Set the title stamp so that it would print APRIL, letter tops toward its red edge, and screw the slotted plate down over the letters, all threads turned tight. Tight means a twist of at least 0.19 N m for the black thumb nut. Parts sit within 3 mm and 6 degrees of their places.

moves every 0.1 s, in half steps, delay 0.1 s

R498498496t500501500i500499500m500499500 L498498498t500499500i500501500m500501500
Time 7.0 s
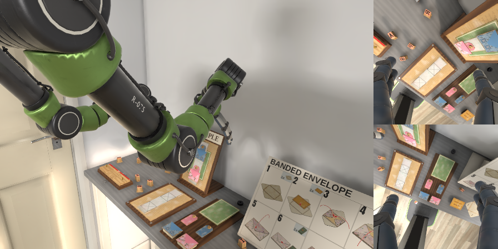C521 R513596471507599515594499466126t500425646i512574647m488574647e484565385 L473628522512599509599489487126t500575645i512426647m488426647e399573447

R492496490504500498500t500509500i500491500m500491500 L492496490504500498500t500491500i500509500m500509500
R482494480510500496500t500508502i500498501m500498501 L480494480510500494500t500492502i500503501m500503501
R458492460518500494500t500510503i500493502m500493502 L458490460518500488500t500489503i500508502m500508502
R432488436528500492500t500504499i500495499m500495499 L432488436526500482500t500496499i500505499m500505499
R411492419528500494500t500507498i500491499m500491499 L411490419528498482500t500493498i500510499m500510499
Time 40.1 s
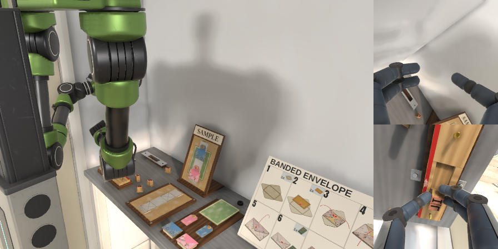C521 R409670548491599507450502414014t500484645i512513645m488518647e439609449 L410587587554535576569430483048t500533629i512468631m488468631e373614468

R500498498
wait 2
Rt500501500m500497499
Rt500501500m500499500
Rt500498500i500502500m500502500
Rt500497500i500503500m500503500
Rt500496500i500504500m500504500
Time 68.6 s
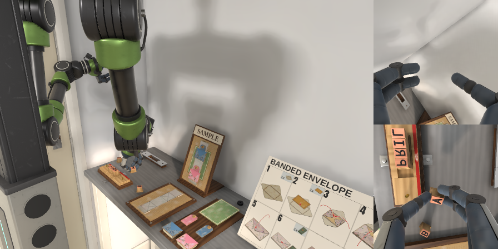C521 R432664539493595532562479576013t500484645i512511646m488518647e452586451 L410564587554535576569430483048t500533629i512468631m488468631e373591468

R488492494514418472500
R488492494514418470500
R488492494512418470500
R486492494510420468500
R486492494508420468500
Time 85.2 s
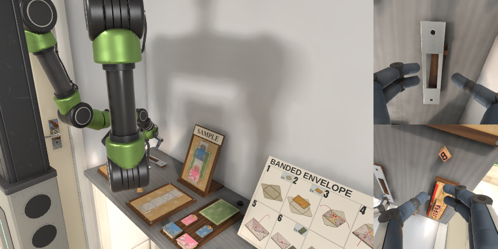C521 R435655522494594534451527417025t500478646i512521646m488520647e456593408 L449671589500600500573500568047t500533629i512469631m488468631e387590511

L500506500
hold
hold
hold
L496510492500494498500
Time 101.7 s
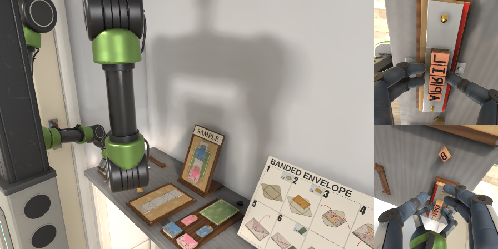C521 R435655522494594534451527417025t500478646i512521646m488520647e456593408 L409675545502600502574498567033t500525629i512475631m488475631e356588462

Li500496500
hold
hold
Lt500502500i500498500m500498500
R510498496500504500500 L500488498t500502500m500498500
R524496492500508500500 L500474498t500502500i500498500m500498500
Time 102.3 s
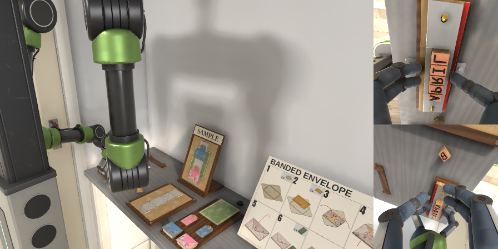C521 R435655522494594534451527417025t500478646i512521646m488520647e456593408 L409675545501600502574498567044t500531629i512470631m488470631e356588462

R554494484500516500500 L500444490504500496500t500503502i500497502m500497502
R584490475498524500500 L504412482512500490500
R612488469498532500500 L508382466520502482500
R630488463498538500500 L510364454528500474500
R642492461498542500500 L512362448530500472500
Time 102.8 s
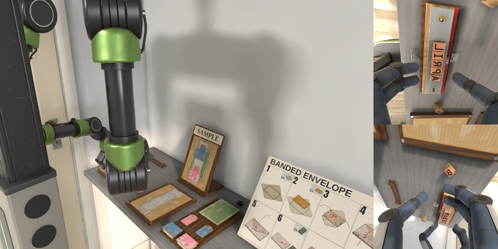C521 R451653518499594534438526426025t500478646i512521646m488520647e456592402 L410658541508599510574487566050t500534631i512467633m488467633e348582451

R646494459500544500500 L510372450526500472500
R648496461500546500500 L510400460520500478500
R648502461500546498500 L508430472514500484500
R650506461500546498500 L506462486
R650512463500544498500
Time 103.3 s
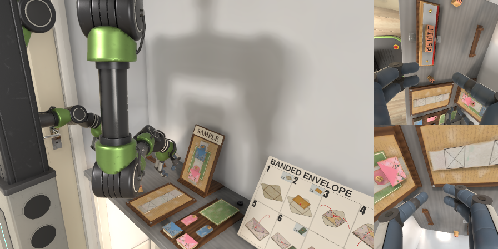C521 R483652510509594532417525450025t500478646i512521646m488520647e451592399 L412635533525593526570465562051t500534631i512467633m488467633e332571443

R650516463498544502500
R650520463494544504500
R650524463490544508500 L500500498
R648528463486544512500
R648534463480544518500
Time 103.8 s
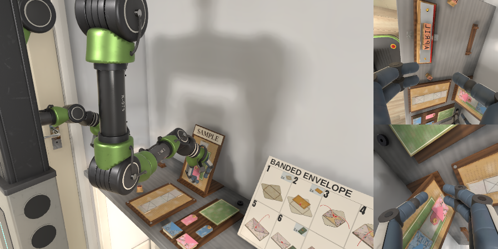C521 R516657501514596524404520479025t500478646i512521646m488520647e451593411 L413634532525593526570464562051t500534631i512467633m488467633e332571443

R646538465476544522500
R638538469472540522500
R624534473472536522500
R588532479480526516500
R550530488488514508500
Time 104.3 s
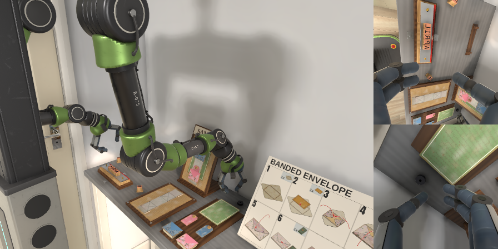C521 R546665494502600504400502507025t500478646i512521646m488520647e471590433 L413634533525593526570464562051t500534631i512467633m488467633e332571443

R518522492494506502500
R504510496
hold
hold
hold
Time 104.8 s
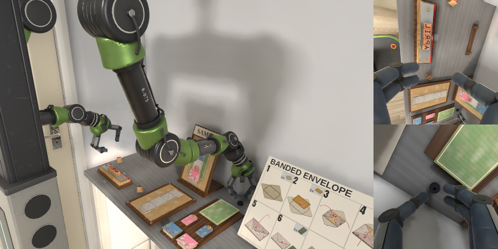C521 R550669492500600500401500511025t500478646i512521646m488520647e474589436 L413634532525593526570464562051t500534631i512467633m488467633e332571443

hold
hold
R502508502
R504516502t500501500m500499500
R504526502t500504499i500497500m500496499
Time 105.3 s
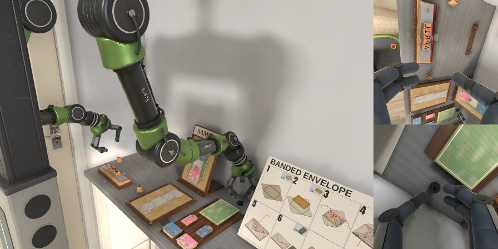C521 R550670493500600500401500511025t500478646i512521646m488520647e475589437 L413634533525593526570464562051t500534631i512467633m488467633e332571443

R502532502t500503500m500498500
R500530500t500503499m500497499
R500524500t500499500i500501500m500499500
Rt500499500i500500501m500501500
R498506498i500500501m500501500
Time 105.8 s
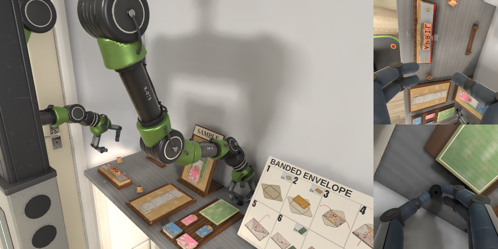C521 R551676493500600500401500511020t500481645i512518646m488517646e477588439 L413634533525593526570464562051t500534631i512467633m488467633e332571443

Ri500499500
Rt500503500i500495499m500496500
Rt500504500i500493499
Rm500496500
Rt500499500i500501500m500495500
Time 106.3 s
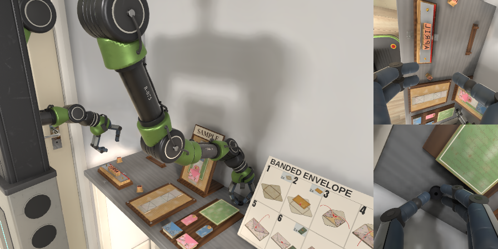C521 R551677493500600500401500511015t500483645i512515647m488515646e477588439 L413634533525593526570464562051t500534631i512467633m488467633e332571443

Ri500501500m500495500
Rt500501500i500499500m500501500
Rt500504499i500496499m500499499
Rt500506498i500495498m500498498
Rt500504499i500496499m500498499
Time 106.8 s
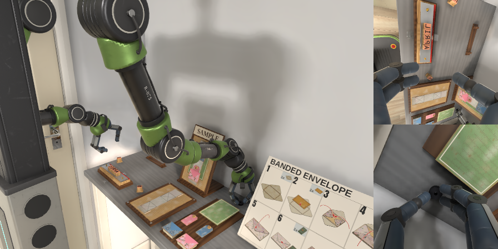C521 R551677493500600500401500511011t500484645i512514646m488512646e477588439 L413634533525593526570464562051t500534631i512467633m488467633e332571443

Ri500496499
Rt500503499i500496499m500498500
hold
Rt500504499i500496499
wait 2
Rt500501500i500499499m500501500
Rt500496501i500504500m500505500
Rt500493501i500507500m500508500
Rt500493502i500507501m500508501
Rt500494501
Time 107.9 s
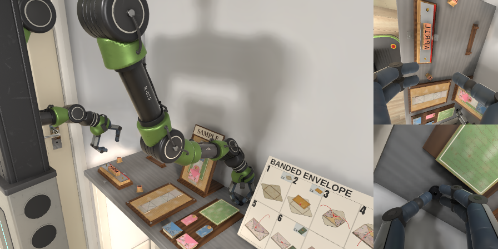C521 R551677493500600500401500511018t500482645i512517646m488516646e477588439 L413634533525593526570464562051t500534631i512467633m488467633e332571443

R500496500t500496500
R500488500t500497500i500501500
R500474500t500499500i500501500m500501500
R498454498t500501500
R498442498
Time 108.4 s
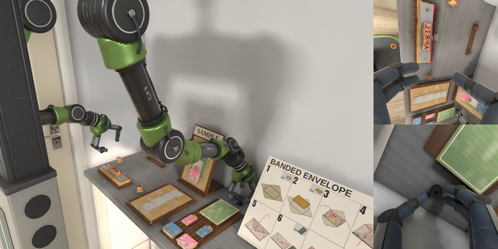C521 R551674493500600500401500511026t500477646i512520647m488520647e476588438 L413634533525593526570464562051t500534631i512467633m488467633e332571443

R498460498
R498488498
R498506498
hold
R500502500
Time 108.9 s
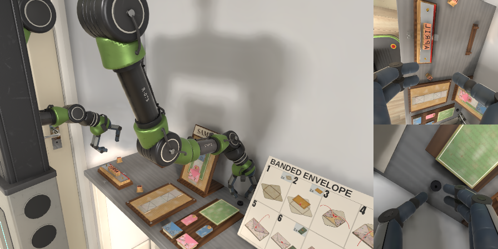C521 R551669493500600500401500511025t500478646i512521647m488521647e475589437 L413634533525593526570464562051t500534631i512467633m488467633e332571443

hold
hold
R498508498
R498516498t500501500i500499500m500499500
R498526498t500504499i500496499m500497499
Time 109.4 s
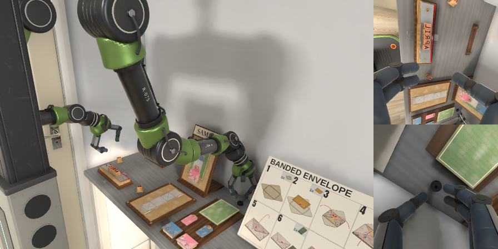C521 R551670493500600500401500511025t500478646i512521647m488521647e475589437 L413634533525593526570464562051t500534631i512467633m488467633e332571443

R498532498t500503500i500497500m500497500
R498530498t500503499i500497499m500498499
R498524500t500499500i500501500m500501500
Rt500500501i500501500m500500501
R498506498t500500501m500500501
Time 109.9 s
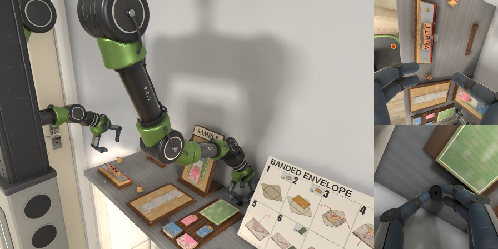C521 R551676493500600500401500511020t500481645i512518646m488518646e477588439 L413634533525593526570464562051t500534631i512467633m488467633e332571443

hold
Rt500504500i500496501m500495500
Rt500506500m500494500
Rt500506500i500495500m500494500
Rt500502499i500498499m500498499
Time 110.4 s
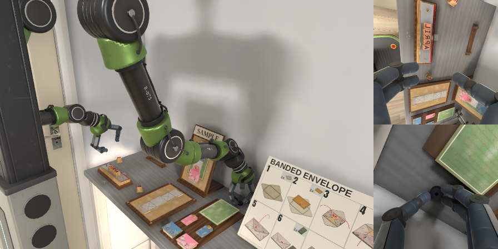C521 R551677493500600500401500511016t500483646i512517648m488516647e477588439 L413634533525593526570464562051t500534631i512467633m488467633e332571443

Rt500505498i500495498m500496498
Rt500506497
Rt500507497i500494498m500495498
hold
Ri500494498
hold
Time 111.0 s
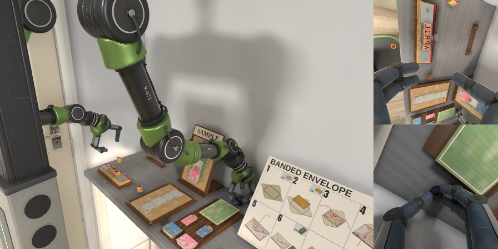C521 R551677493500600500401500511010t500487644i512515647m488513646e477588439 L413634533525593526570464562051t500534631i512467633m488467633e332571443

hold
hold
R500486498 L504490506502506502500
R494472500500498500500 L508478516502510504500
R464456508506486494500 L518460534504520508500
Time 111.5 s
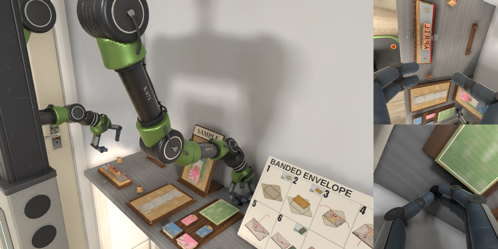C521 R550675493500600500401500511007t500488644i512513646m488512646e476588438 L413633534525593526572464560051t500534631i512467633m488467633e334572442

R426450519514472490500t500504499i500496499m500496499 L526440552506530512500
R386452527520456484500t500505499 L534422570510540516500
R362454535524448480500t500506498i500495498m500495498 L541410584512548518500
R346460539524442478500 L545406592512554518500
R344464539520442480500 L547404598512558520500
